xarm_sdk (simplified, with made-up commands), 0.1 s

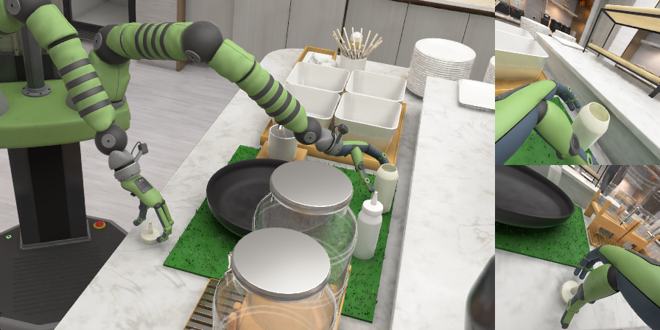R 579 245 32, 0 0 -100, 82 58 0, 74, tips 15 -5 144, 23 85 144, 6 84 144. L 583 889 96, 66 45 -60, 56 -83 0, 90, tips 16 12 144, 23 -91 144, 6 -94 144. Camera 1776 45 1013, -79 30 -54, 31 95 7
right.set_servo_cartesian([579.3, 244.7, 31.5, 179.7, 0.0, 125.2])
right.set_gripper_position(536)
right.move_thumb(15.2, -4.8, 144.0)
right.move_index(22.8, 85.3, 144.2)
right.move_middle(6.0, 84.0, 143.8)
left.set_servo_cartesian([582.8, 889.4, 96.4, -179.8, -52.9, 34.0])
left.set_gripper_position(647)
left.move_thumb(15.6, 12.4, 144.2)
left.move_index(23.0, -91.4, 143.5)
left.move_middle(5.9, -93.7, 143.6)

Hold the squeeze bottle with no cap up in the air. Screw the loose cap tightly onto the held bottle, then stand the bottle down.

right.set_servo_cartesian([579.5, 244.1, 18.2, 179.6, 0.0, 125.2])
right.set_gripper_position(473)
right.move_thumb(15.2, -0.1, 144.9)
right.move_index(22.8, 80.3, 144.2)
right.move_middle(6.0, 79.0, 143.8)
left.set_servo_cartesian([602.9, 899.6, 70.1, -179.8, -53.0, 34.0])
left.set_gripper_position(604)
left.move_thumb(15.5, 9.8, 142.4)
left.move_index(23.0, -86.5, 143.5)
left.move_middle(5.9, -88.8, 143.6)
